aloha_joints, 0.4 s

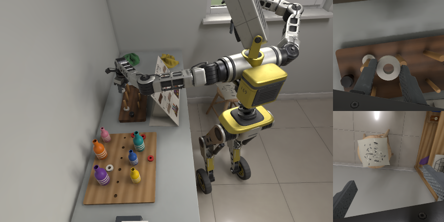R joints 117 41 -104 81 -71 97 -142, 498 -241 362, 0 0 -100, 0 100 0, 110. L joints 61 80 -64 68 -101 76 40, 414 633 169, 13 16 -98, 79 -61 0, 38. Torso joints 418. Base. Camera -642 629 1003, 66 -18 -73, -31 -95 -5
[1.065, 1.402, -1.119, 1.180, -1.761, 1.333, 0.698, 0.35, 2.049, 0.717, -1.817, 1.409, -1.231, 1.701, -2.471, 1.00, 0.418, 0.000, 0.000, 0.000]

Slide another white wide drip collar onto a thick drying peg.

[1.060, 1.411, -1.119, 1.184, -1.754, 1.327, 0.694, 0.00, 2.048, 0.711, -1.816, 1.409, -1.230, 1.701, -2.466, 1.00, 0.418, 0.000, 0.000, -0.041]
